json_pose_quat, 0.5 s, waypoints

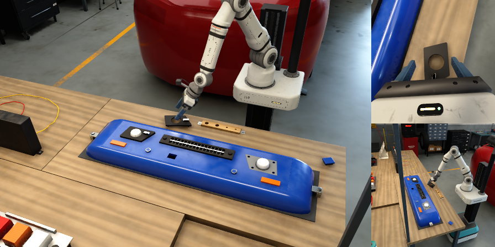R 438 -330 79, 20 -52 -83, -94 -34 -1, 88. Base. Camera 1667 212 1060, -73 -30 -62, -36 93 -2
{"arm": {"position": [0.438, -0.330, 0.079], "rotation": [0.166, 0.783, -0.549, 0.242], "gripper": 0.088}, "base": [0.000, 0.000, 0.000]}

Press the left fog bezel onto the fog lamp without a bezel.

{"arm": {"position": [0.430, -0.332, 0.072], "rotation": [0.168, 0.778, -0.558, 0.236]}}
